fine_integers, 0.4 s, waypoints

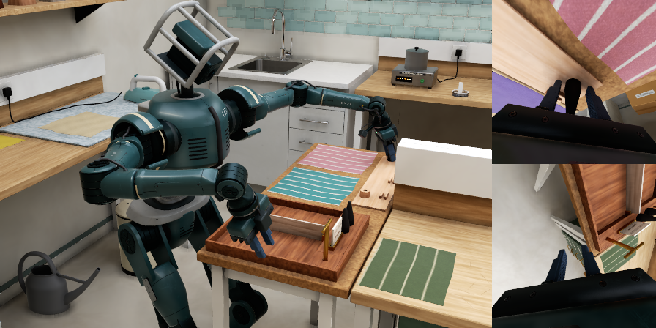R 524 -248 1004, 9 43 -90, -10 90 42, 29. L 360 734 908, 24 24 -94, -70 71 1, 47. Base. Camera 1212 -1123 1642, -60 71 -36, 76 65 0
52444,-24757,100432,-1158,29623,6603,2911,35964,73382,90756,-10691,26083,1956,4673,0,0,0

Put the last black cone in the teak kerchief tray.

52423,-24763,100431,-1159,29621,6604,2910,35963,73382,90356,-10677,26085,1945,4673,-15,-2,0
